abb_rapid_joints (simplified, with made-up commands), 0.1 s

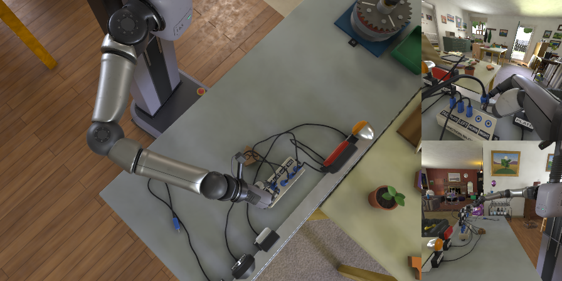R joints 76 69 95 87 -70 -22 23, 612 -244 1007, 24 65 -72, 97 -17 16, 3, tips 12 27 105, 13 48 106, 5 38 53, -9 36 47. Torso joints 810. Base. Camera 525 -453 1937, -14 23 -96, 82 57 1
MoveAbsJ [76.1,69.4,94.8,87.2,-70.5,-22.3,22.6], v10, fine, tool0;
g_MoveTo 3.4;
Set_thumb [11.6,26.8,104.6];
Set_index [13.5,47.7,106.1];
Set_middle [5.5,37.9,53.1];
Set_ring [-9.0,35.7,47.1];
Set_torso [810.4];
Set_base [0.0,0.0,0.0];

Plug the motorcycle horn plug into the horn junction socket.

MoveAbsJ [76.1,63.8,89.1,83.2,-82.2,-17.6,45.8], v300, fine, tool0;
g_MoveTo 0.0;
Set_thumb [13.9,43.1,99.1];
Set_index [16.1,30.6,99.2];
Set_middle [5.5,37.9,52.9];
Set_ring [-9.1,35.8,47.0];
